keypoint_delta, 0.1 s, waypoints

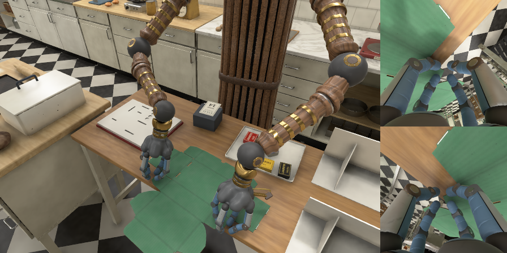R -182 839 694, -24 93 -29, 79 1 -61, 30, tips 0 -25 179, 23 -2 178, 0 25 179, -25 0 179. L 97 839 462, -24 93 -28, 75 -1 -67, 30, tips 0 25 179, 23 2 178, 0 -24 179, -24 0 179. Base. Camera 863, -2 65 76, 100 3 0

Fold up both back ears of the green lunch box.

R502504500500501498508499494t500501500i508504503m500500500r500500500 L498504501499501499493499505t500501501i508497503m500500501r500500500 B500500500
